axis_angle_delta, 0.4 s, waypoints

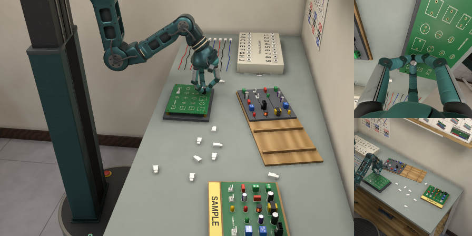R 404 -29 56, 0 0 -100, -95 32 0, 10, tips 0 -13 152, 12 7 152, -12 7 152. Base. Camera 357 -1232 715, -4 84 -55, 100 2 -4

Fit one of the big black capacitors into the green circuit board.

position: 0.0 0.0 -0.2; gripper: 1.7; thumb: 0.0 -0.4 0.0; index: 0.3 0.2 0.0; middle: -0.4 0.2 0.1
base: 0.0 0.0 0.0
